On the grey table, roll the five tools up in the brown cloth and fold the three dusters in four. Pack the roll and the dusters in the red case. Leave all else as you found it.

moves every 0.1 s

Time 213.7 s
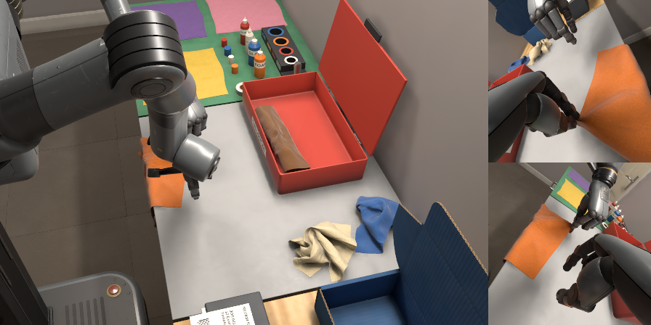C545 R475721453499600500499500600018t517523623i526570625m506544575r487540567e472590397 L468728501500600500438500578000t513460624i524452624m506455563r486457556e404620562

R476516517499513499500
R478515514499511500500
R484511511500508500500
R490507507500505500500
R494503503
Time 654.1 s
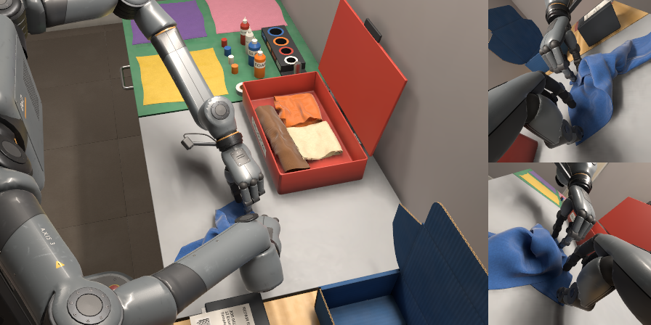C545 R512735422503595530510469595016t517525623i526570625m506544575r487540567e453654333 L505735452512598483444521580018t518477624i526429625m506456575r487459567e436648537

R502504495t498493501 L501503502t499504500
R502504496
Rt498492501 L501502501t499505500
Rt499491501 L501502501
hold
Rt499490501 Lt499504500
hold
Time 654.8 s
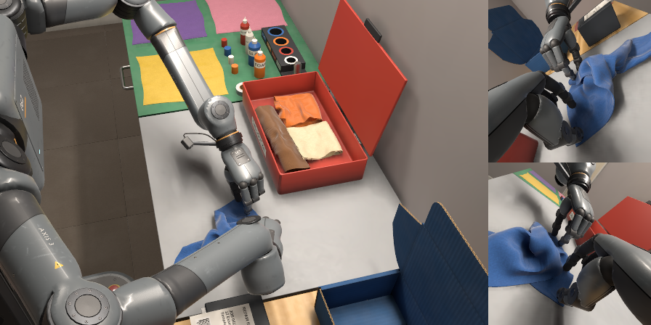C545 R512735421503595530510470595016t517524623i526570625m506544575r487540567e452654333 L504735453512598483444521580020t517479623i526429625m506456575r487459567e436648537

L501502501500499500500
R501503498499501500500t499490501 L501502501500498500500
R501503498498504501500 L502503501501497501500
R502503499497506501500 L502502501501496501500
R502503500496507501500 L502502501502495501500
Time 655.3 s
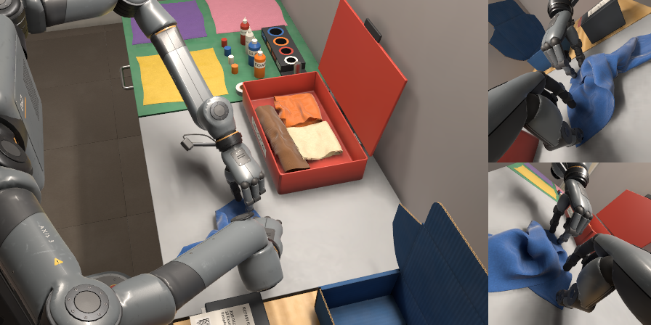C545 R513734420504596526517473595020t517520624i526570625m506544575r487540567e453652333 L505735453511598485440519578021t517480623i526429625m506456575r487459567e437647537

R502503500495509501500 L502503501502494502500t499502501
R502503500495510502500t499495501 L502503500502493502500
R502503500495509502500 L501502500502494502500t500501501
R501503500495509501500t500498501 L501502500503495502500
R501502500495510501500t500498500 L501503500504497503500
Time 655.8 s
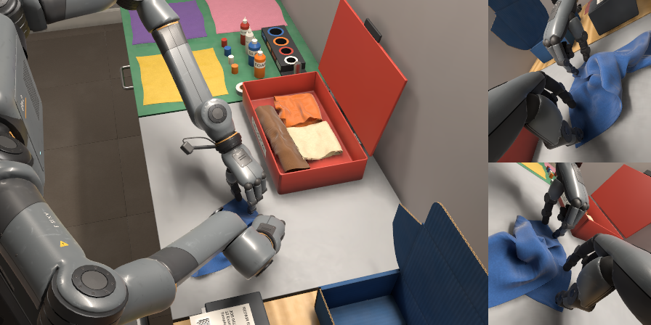C545 R514735420505599516534484593022t516518625i526570625m506544575r487540567e455643334 L506735453509599491431513572020t516479624i526429625m506456575r487459567e440640533

R500502501494507502500t500499500 L501503499505499504500t500501500
R500502502492503503500t500500499 L501502499505500505500
R501503502492501503500t500502500 L501502499505500505500t501501500
R501503502493501503500t501503500 L501502500504500504500
R500502501494501502500t501504500 L501501500503500503500
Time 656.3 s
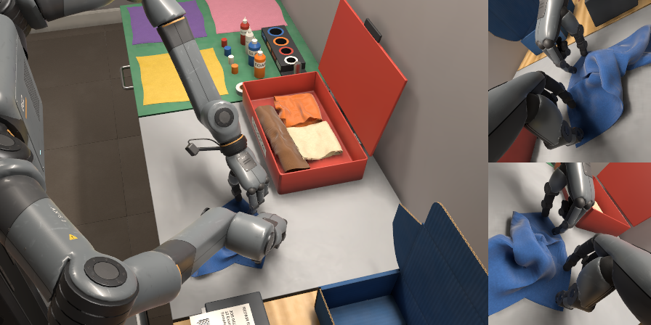C545 R514736420500600502540498592021t516520624i526570625m506544575r487540567e458642337 L506736453500600499430501572020t517479624i526429625m506456575r487459567e445630522

R500502501496500501500t501504499 L500501500502500501500
R500501501498500501500 L500501500501500500500t500500499
R500502500 Lt500499500
Lt500499500
Li500500499
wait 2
L500502500
R500503499 Lt500498499
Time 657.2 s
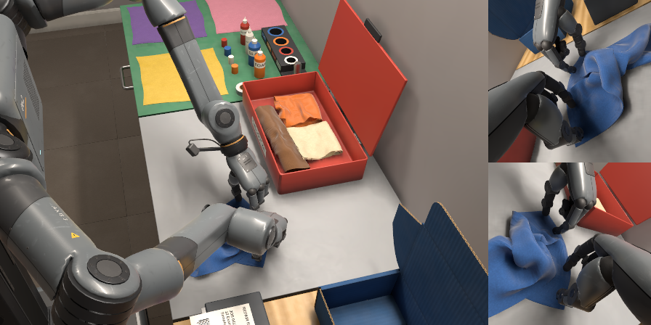C545 R514736421500600499540501592017t517523623i526570625m506544575r487540567e459643337 L506736453500600500430499572020t517479624i526429624m506456575r487459567e445629520

L500502500t500494499i500504500m500500498r500500498
L501503500t500490498i499508499m500500497r500500497
Lm500500497r500500497
Lm500500497r500500497
Lt500500501i500500501m500500497r500500497
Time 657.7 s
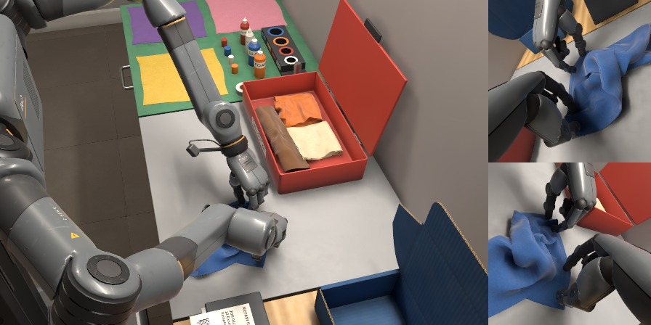C545 R514736421500600499540501592017t517523623i526570625m506544575r487540567e459643337 L506736453500600500430500572007t517469622i525436623m506456571r487459563e445629520

Li500498501m500500497r500500497
L499503501t500502501m500500497r500499498
Lm500500499r500499500
Ri500501499 L500503500501500501500m500500501r500500501
Lm500500503r500501502
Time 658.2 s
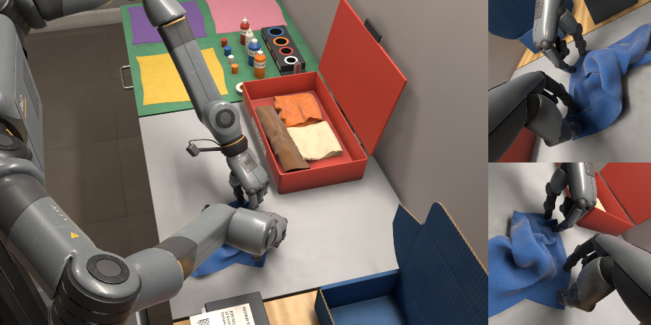C545 R514736421500600499540501592017t517523623i526570624m506544575r487540567e459643337 L506736453499600501430499572008t517470623i525435624m506456569r487459561e446629520

R500503499i500502500 Lm500500503r500501502
Lm500500503r500500502
R500503500 Lt500497500i500502500m500500501
R501503501i500501501 L500503499t501493499i500506499m500500498r500499499
R501503502 L501503498t501492498m500500497r500500497
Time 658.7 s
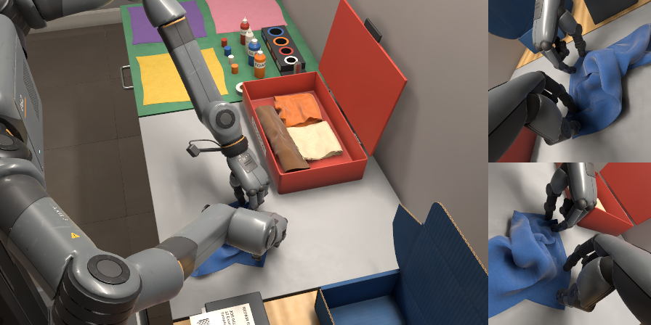C545 R514736421500600499540501592017t517523623i526569624m506544575r487540567e459643338 L506736453499600501430499572003t517466622i525439623m506456570r487459563e446629519

R501503502 Li500506499m500500497r500500497
R501503502 L501503499t500496499m500500497r500500497
R500503502 L501503499m500500497r500499497
R500503502i501504501 L501503499t500497500i500502500m500500497
R501503502 L501503499i500502500m500500497r500499498
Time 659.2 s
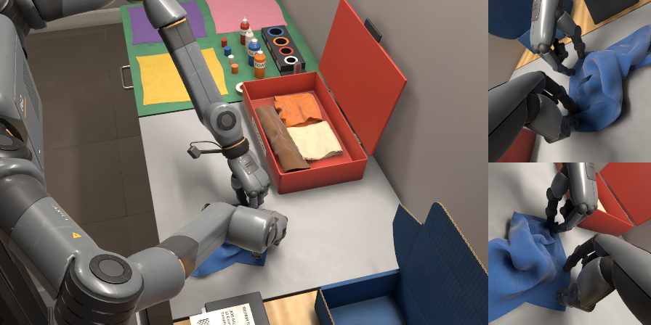C545 R515736422500600499540501592016t517523623i525568624m506544575r487540567e460643338 L506736452499600501430499572000t518461621i524444622m506456566r487458558e446629518

R501503502i501505501 L501503499m500499498r500499498
R501503502 Lt500497500i500502500m500499498
R501504502
Ri501505501 Lt500496499i500503499
R501503500
Lt501496499
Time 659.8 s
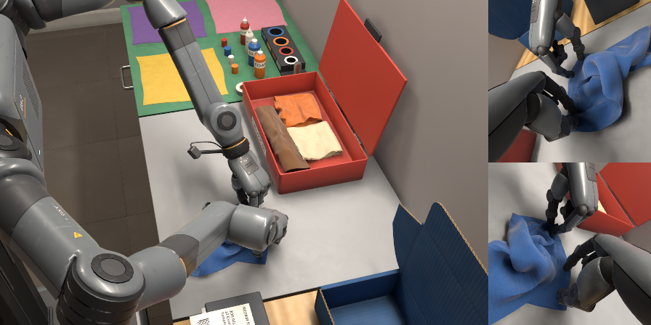C545 R515736423500600499540501592018t517523623i526571625m506544575r487540567e460644339 L507736452499600501430499572000t517460622i524445623m506455563r486457556e446629518

Ri501505501
hold
R500503500
hold
Ri500504501
hold
hold
Ri500503501
hold
Ri500502501
hold
hold
hold
Ri500502500
hold
hold
Ri500502500
hold
hold
Ri500501500
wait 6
Ri500501500
Ri500501500
Ri500499500
hold
hold
hold
hold
R501504500
hold
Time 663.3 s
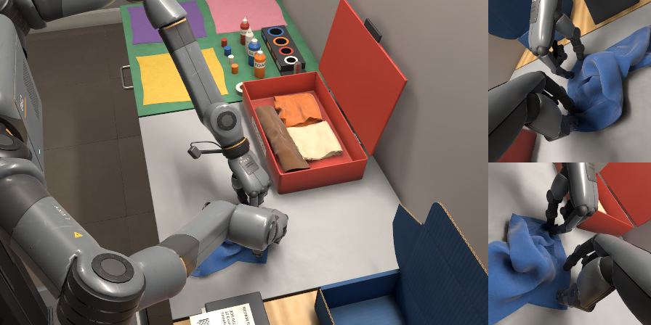C545 R515736423500600499540501592017t517523623i526570625m506544575r487540567e460644339 L507736452499600501430499572000t517460622i524445623m506455563r486457556e446629518

R500503500
R500503500
hold
R500504500i500501501
hold
R500503500i500502501
Ri500503501
R500504500
Ri500504500
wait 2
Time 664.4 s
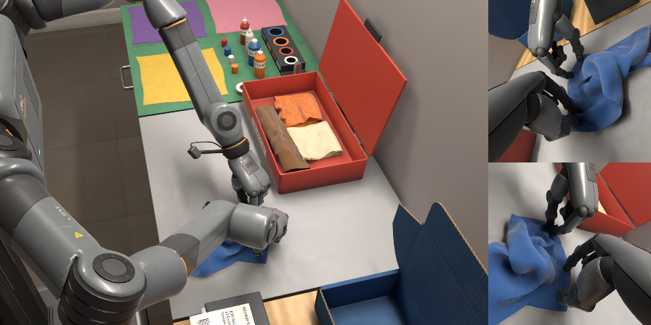C545 R515736424500600499540501592017t517523623i526569625m506544575r487540567e460644339 L507736452499600501430499572000t517460622i524445623m506455563r486457556e446629518

Ri501504501
hold
Ri501505501
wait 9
R501501500500500500500i501505501
hold
Ri500503501
hold
R501501500i500501501
Ri500501500
Ri500500501
Ri500499500
Rt500497501i500502500
Rt500496500i500503499
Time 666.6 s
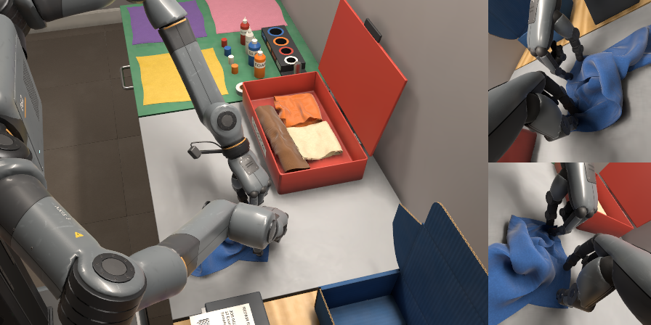C545 R515736424500600499540501592019t517522623i526572626m506544575r487540567e460644339 L507736452499600501430499572000t517460622i524445623m506455563r486457556e446629518

Rt500497500
Ri500503499
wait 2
Ri500501500
hold
Ri500500501
Ri500499501
hold
Ri500499500
Rt500502500i500496500
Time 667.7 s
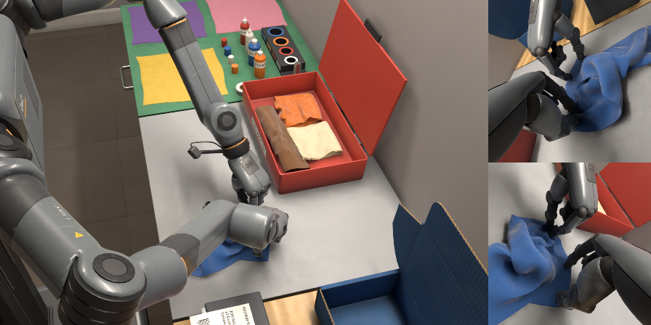C545 R515736424500600499540501592023t517519623i526574625m506544575r487540567e460644339 L507736452499600501430499572000t517460622i524445623m506455563r486457556e446629518

R500501500499500501500t500505500i499494500
Ri499494500
R501501500t500504500i499493499
Rt500504500i499493499
hold
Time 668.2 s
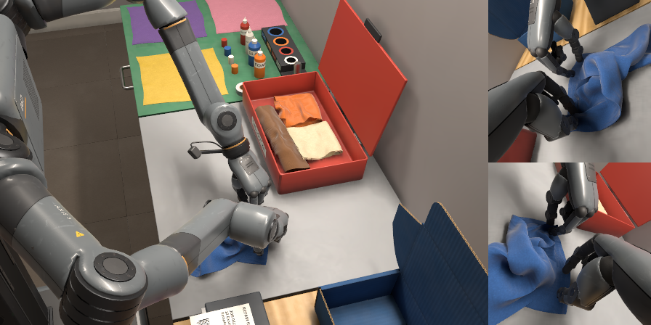C545 R515736424499600499540502592011t517526623i525563625m506544575r487540567e461644339 L507736452499600501430499572000t517460622i524445623m506455563r486457556e446629518

Rt500504500i500496500
Rt500504500i500497500 L500503500
Rt500504500i500496500
Rt500504500i500496500
Rt500504500i500496500
